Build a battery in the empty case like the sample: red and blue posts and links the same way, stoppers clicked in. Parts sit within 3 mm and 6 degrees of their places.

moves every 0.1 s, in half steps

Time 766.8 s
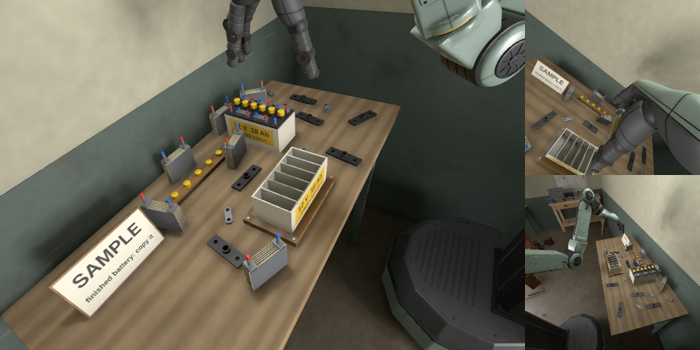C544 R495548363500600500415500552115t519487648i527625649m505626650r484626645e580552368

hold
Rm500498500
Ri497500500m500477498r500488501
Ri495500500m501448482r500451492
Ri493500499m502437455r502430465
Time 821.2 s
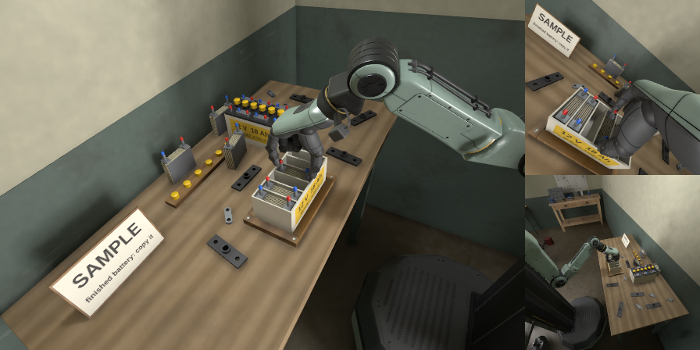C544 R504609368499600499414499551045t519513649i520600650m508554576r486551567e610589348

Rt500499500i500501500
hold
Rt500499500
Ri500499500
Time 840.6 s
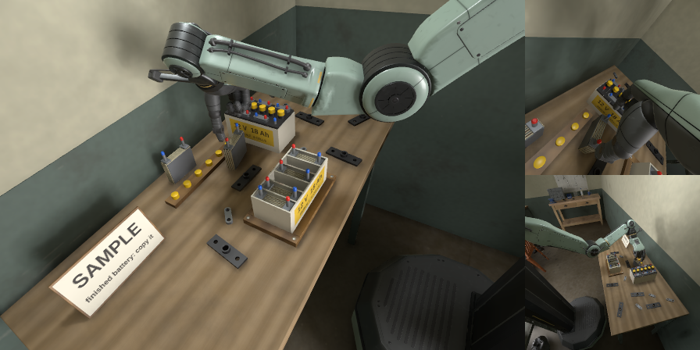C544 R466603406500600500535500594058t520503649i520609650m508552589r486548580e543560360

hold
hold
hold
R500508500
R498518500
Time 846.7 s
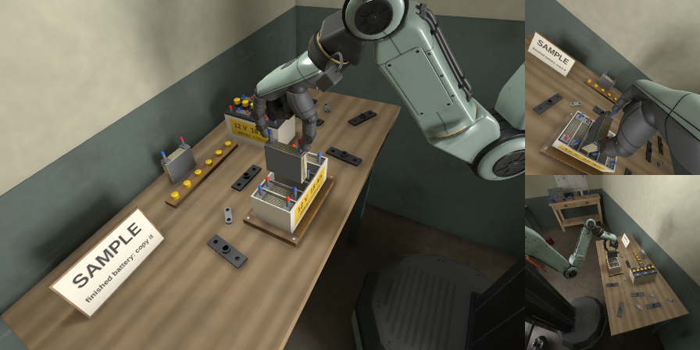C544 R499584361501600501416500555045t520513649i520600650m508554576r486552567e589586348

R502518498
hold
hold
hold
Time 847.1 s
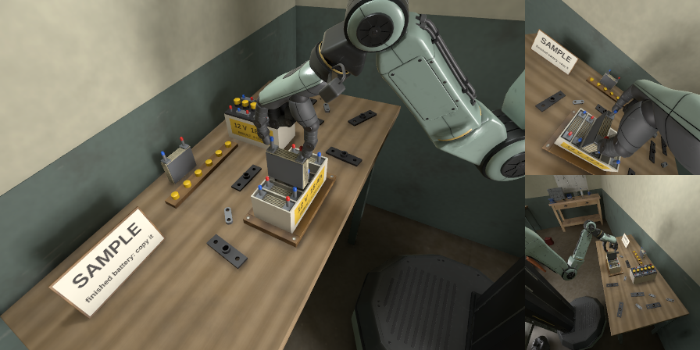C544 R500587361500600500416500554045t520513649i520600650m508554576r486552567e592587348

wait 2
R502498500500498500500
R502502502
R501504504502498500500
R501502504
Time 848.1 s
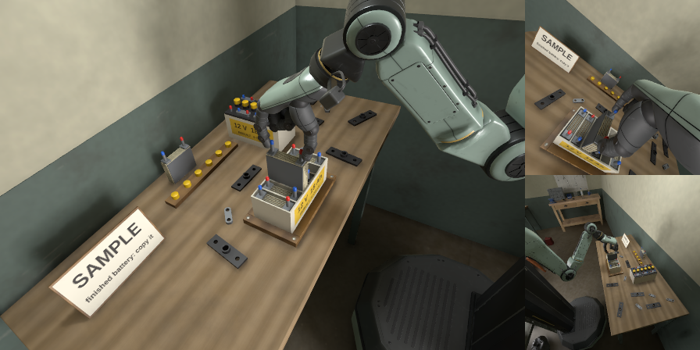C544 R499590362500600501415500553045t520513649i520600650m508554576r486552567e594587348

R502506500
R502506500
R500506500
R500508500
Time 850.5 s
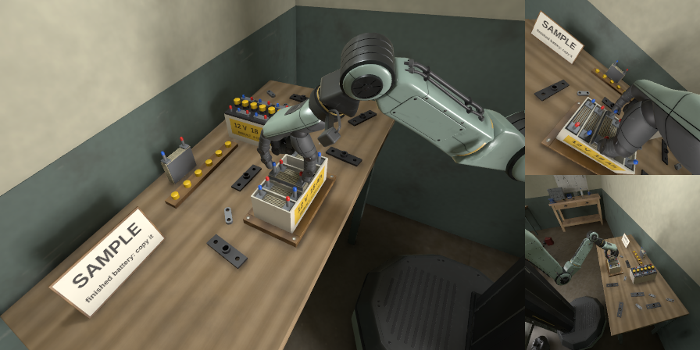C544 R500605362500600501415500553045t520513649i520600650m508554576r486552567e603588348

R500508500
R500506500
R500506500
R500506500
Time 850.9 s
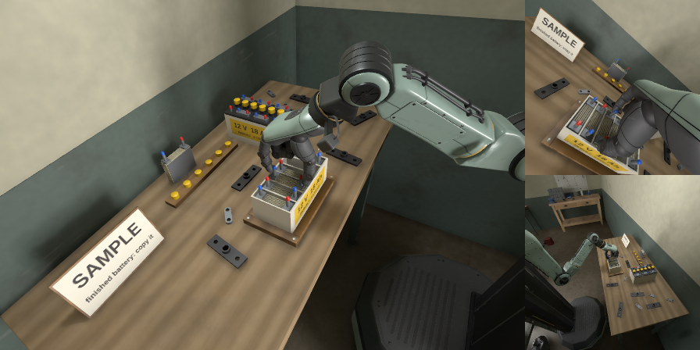C544 R499608362500600501415500553045t520513649i520600650m508554576r486552567e604589348

R502506500
R502506500
hold
hold
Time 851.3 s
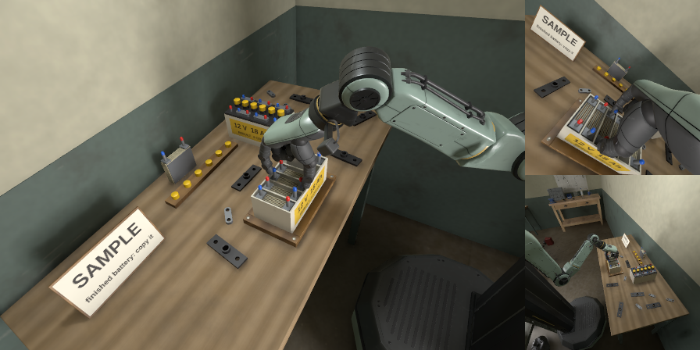C544 R500609362500600501415500553045t520513649i520600650m508554576r486552567e605589348

R500500498
hold
R500496500
hold
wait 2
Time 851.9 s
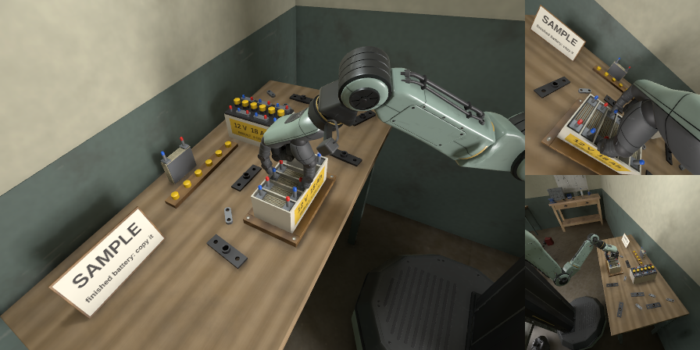C544 R499609362500600501415500553045t520513649i520600650m508554576r486552567e605589348

R502498500500500502500t502521498i502478498
R502502500498498502500t501510500i501490500
Rt500499500i500501500
hold
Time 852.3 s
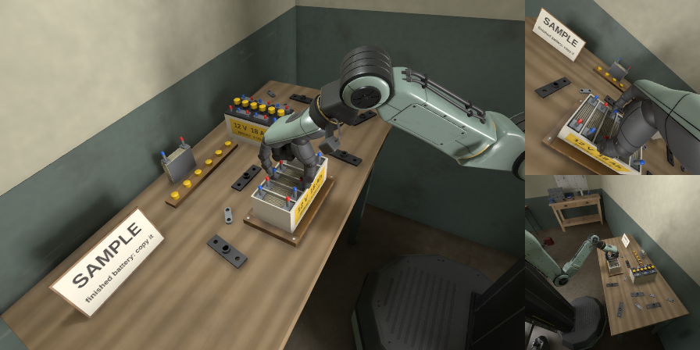C544 R500609362500600500415500552047t520512649i520602650m508554576r486552567e606589348

Rt500499500
Ri501500500
Rt500498500i500501500
Rt500493500i500505500m500499502r500499502
Rt500492500i500509500m500499507r500498506
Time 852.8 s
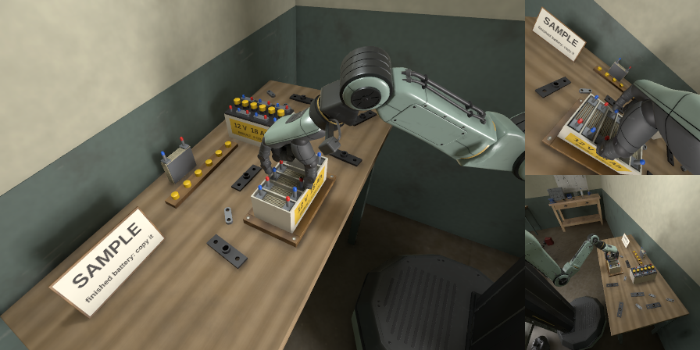C544 R500609362500600500415500552053t520507649i520606650m508553577r486551568e606589348

R500490500i500506500m500498509r500499506
R498474500t500498500i500501500m500499509r500499507
R480460506502490500500m500500506r500499506
R451456518504472499500m500501504r500498505
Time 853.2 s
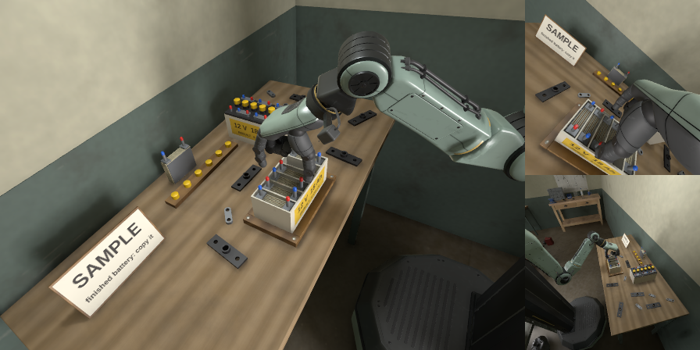C544 R497603363499600501412499547058t520503649i520609650m508552588r486549577e602588348

R424464530507454495500r500499503
R402478538511442496500
R392488544513436499500m500500501r500500501
R392494546512434501500
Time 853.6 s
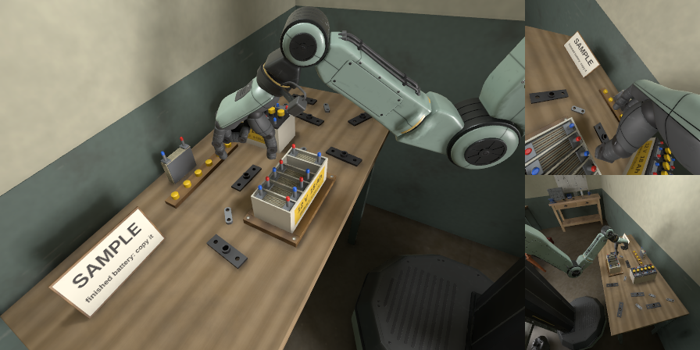C544 R475599371501600509400500504058t520503649i520609650m508553589r486549579e582584353

R395498547512436503500
R404504544511440505500
R411506542509442504500
R420506540509448506500
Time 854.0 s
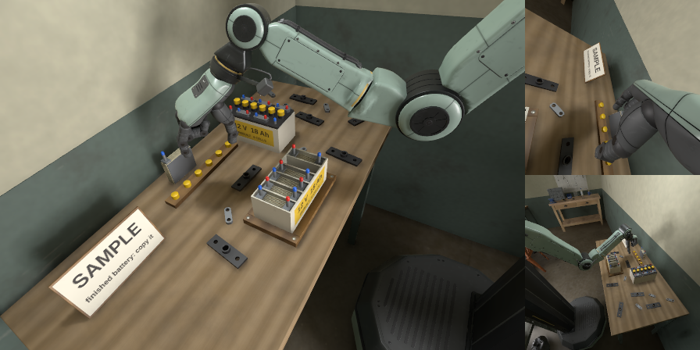C544 R454599382494599516408501460058t520503649i520609650m508553590r486549580e562574363

R429506535507456508500
R435508535507458506500
R440508532507462506500
R449508528505468505500
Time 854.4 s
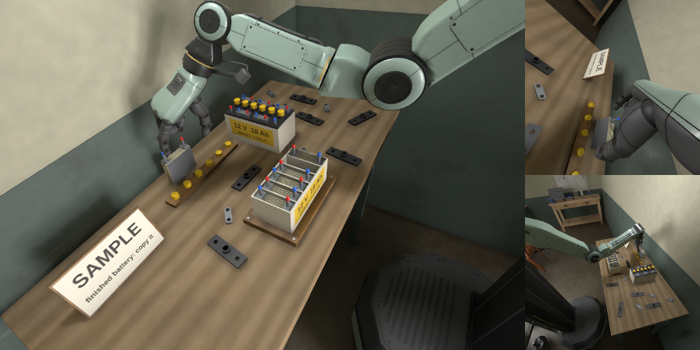C544 R440601389485597518425501434058t520503649i520609650m508553590r486549580e548562372

R456508523503470505500
R456506523503472505500
R460506522503474505500
R467506519503478505500
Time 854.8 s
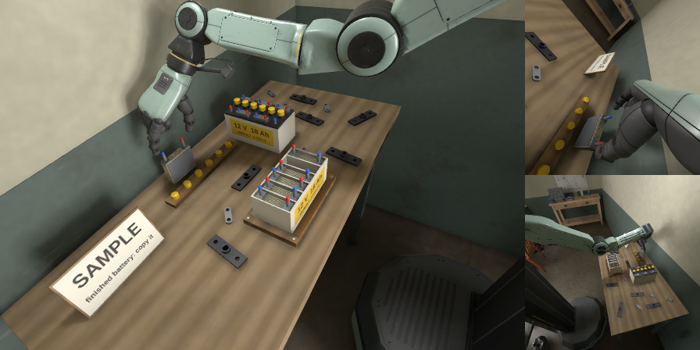C544 R431602394479596516440500420058t520503649i520609650m508553590r486549580e537549379

R479504512501486504500
R493500505
hold
hold
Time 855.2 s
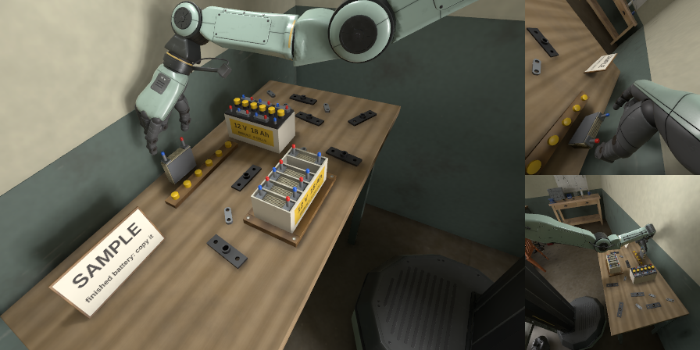C544 R429603395477596516443500418058t520503649i520609650m508553590r486549580e534543381

hold
hold
R498510500
R498518500
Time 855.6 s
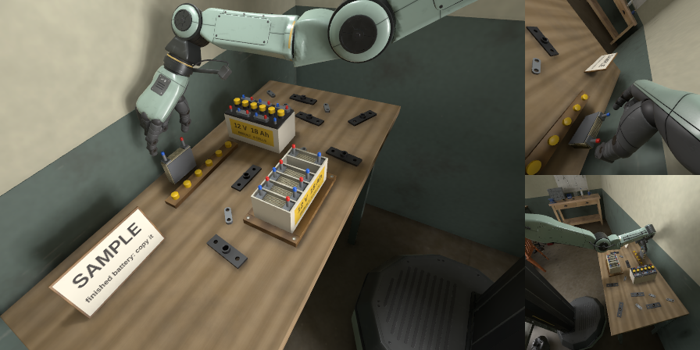C544 R428604395477596516443500418058t520503649i520609650m508553590r486549580e534543381

R500524500500498498500
R500526502
R498522502
R500516500
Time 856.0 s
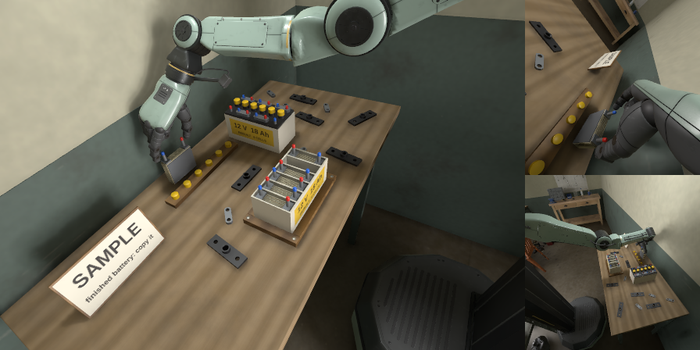C544 R428609395478596516444500417058t520503649i520609650m508553590r486549580e533541381

hold
hold
R500500500
hold
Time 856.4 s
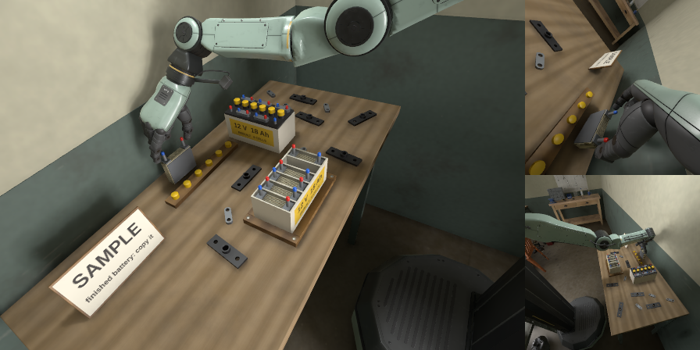C544 R428610395478596516444500417058t520503649i520609650m508553590r486549580e532541381

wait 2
Rt500502500i500497500
Rt500506500i500494500
Rt500509500i500491500
Rt500510500i500490500
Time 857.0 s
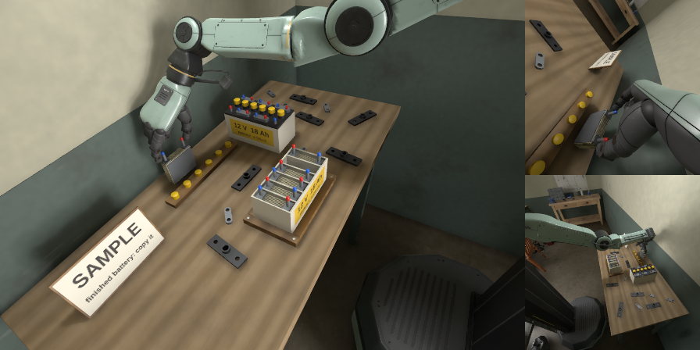C544 R428610395477596516444500417050t520509649i520603650m508553590r486549580e532541381

Rt500499500i499500500
Rt500504500i500496500m500500499r500500499
Rt500514499i501487499m500499496r500500496
Rt501523498i502478498
Rm500500496r500500496
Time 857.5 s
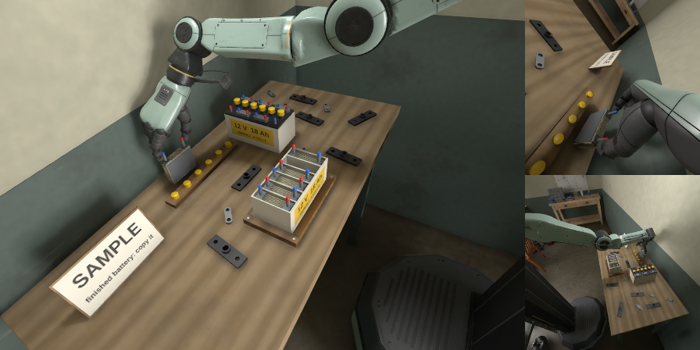C544 R428610395477596516444500417045t520511649i519599650m508552586r486549576e532541381

Rt502525497i503476497m500500496r500500497
Rm500500496r500500497
Rt501525497m500500496r500501497
Ri502476497m500500496r500501497
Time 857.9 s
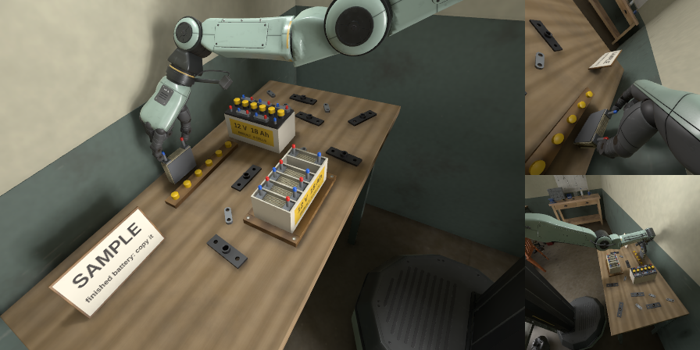C544 R428610395477596516444500417044t520512649i520599650m508552581r486549572e533541381

hold
Rm500500497r500501497
hold
Rm500501498r500501498
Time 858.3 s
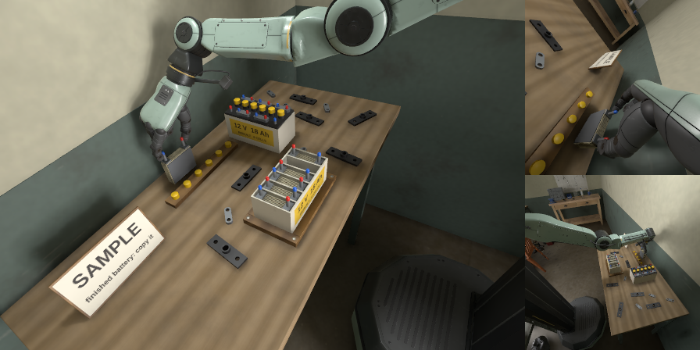C544 R428610395477596516444500417044t519512649i519599650m508552577r486550569e533541381

hold
R500498498
R500494498
R500492500
R500486500
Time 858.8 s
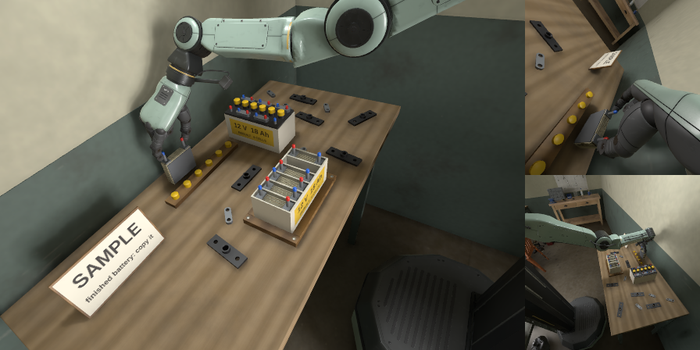C544 R428610395478596515444500417045t520512649i519599650m508553576r486551568e533541381

R500478500
R506468499500504500500
R515458495500510500500
R522456493500512500500
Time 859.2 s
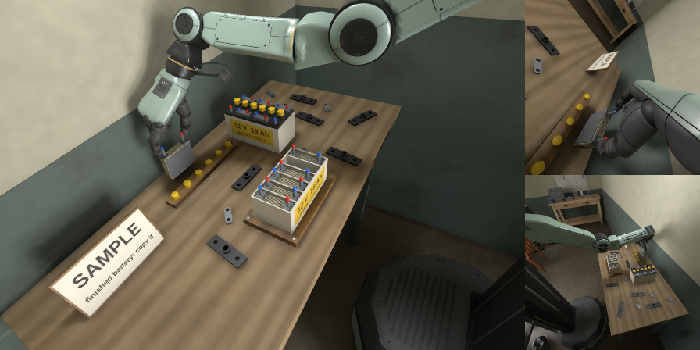C544 R430604395478596516441500419045t520512649i519599650m508553576r486551568e536546380

R528458492500514500500
R535464491500520500500
R539466488500522500500
R542466487500522500500
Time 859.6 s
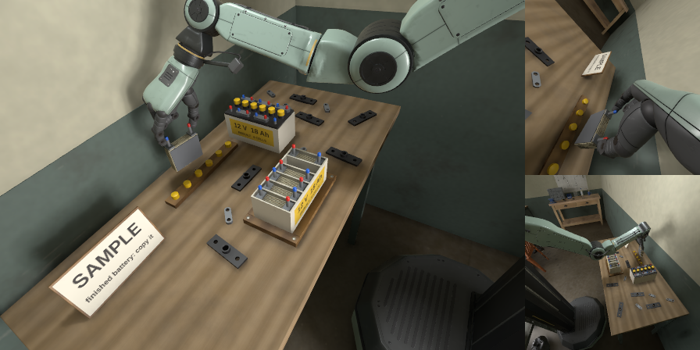C544 R437597393480596519431500428045t520512649i519599650m508553576r486551568e544557376

R544464487500524500500
R551464485500530500500
R557464484500532498500
R559464482500534498500
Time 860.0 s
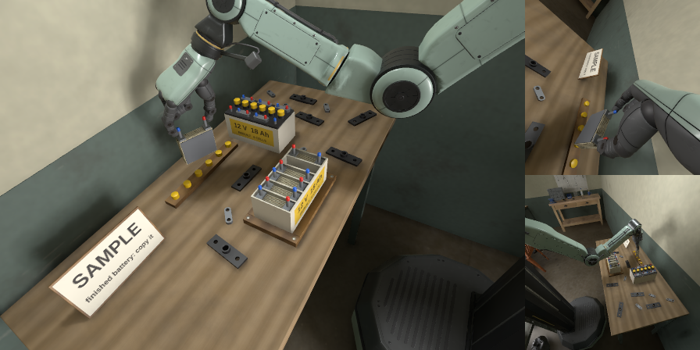C544 R448590390485596523417500445045t520512649i519599650m508553576r486551568e554567370

R565464482500538500500
R577464478500544500500
R585462476500548498500
R596462472500556498500
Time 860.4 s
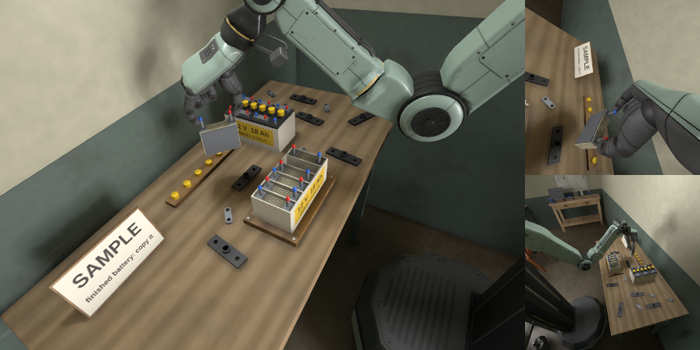C544 R465583385493596526403500474045t520512649i519599650m508553576r486551568e565576362

R607464470500562498500
R613472470500566498500
R613480470498566498500
R606496472498562498500
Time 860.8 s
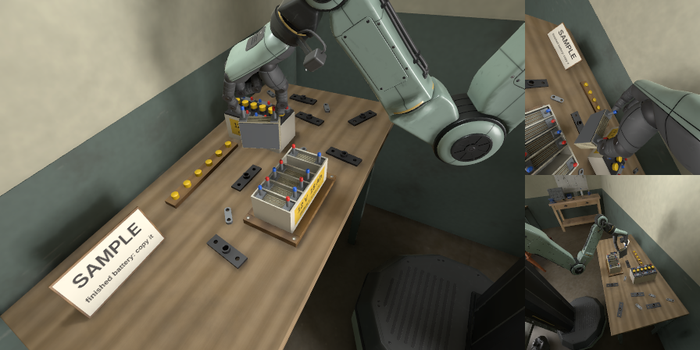C544 R490577379505597525402499522045t520512649i519599650m508553576r486551568e577582353

R593510476501554496500
R569526483501540496500
R545536490501528496500
R524536495501516496500
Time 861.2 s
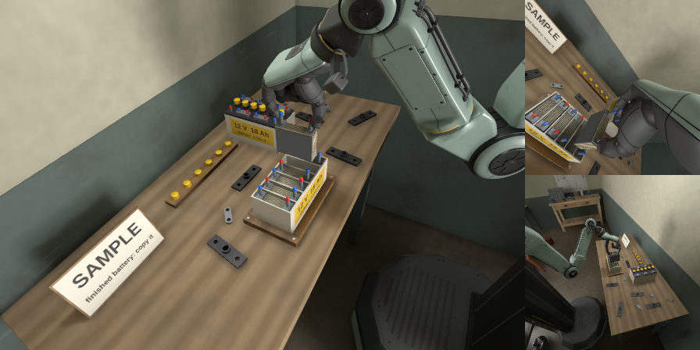C544 R506583375513597522414499552045t520512649i519599650m508553576r486551568e588586348

R509526498
R500512498
hold
hold
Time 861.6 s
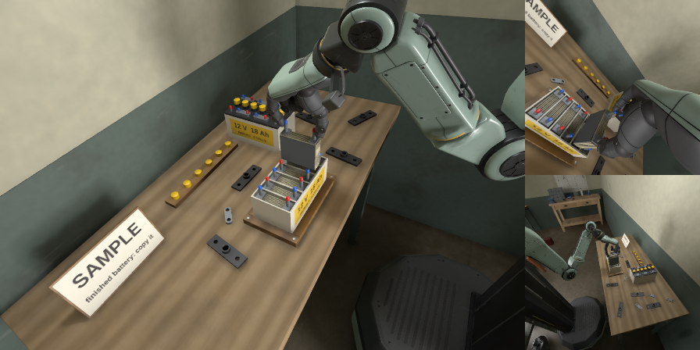C544 R507587374514596522416500554045t520512649i519599650m508553576r486551568e591587348

hold
hold
R502498500
R502500500498500502500
